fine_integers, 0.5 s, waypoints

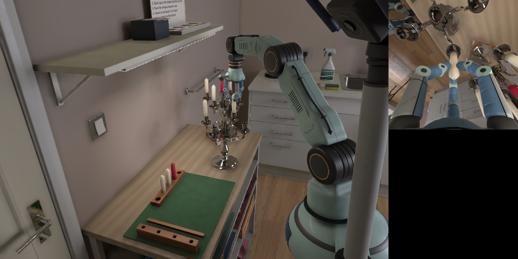R 420 -444 316, 1 2 -100, 50 -87 -1, 13, tips 0 -13 146, 13 8 146, -13 8 146. Base. Camera 82 816 775, 37 -82 -43, -92 -39 -4
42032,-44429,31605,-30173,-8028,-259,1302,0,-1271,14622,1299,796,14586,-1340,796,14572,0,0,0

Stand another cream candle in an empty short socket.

42083,-44367,30212,-30136,-8006,-93,34,0,540,13577,-928,-571,13131,898,-564,13027,12,-41,1
